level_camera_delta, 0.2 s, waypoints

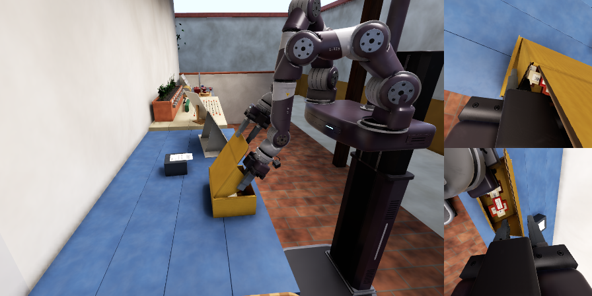R 79 296 812, -57 82 -7, -81 -57 -9, 40. L 62 442 695, -56 83 -6, -25 -10 96, 6. Base. Camera 1344, -1 39 92, 100 1 0

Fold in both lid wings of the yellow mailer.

R501500500500500501500 L501500500500500501494 B500500500
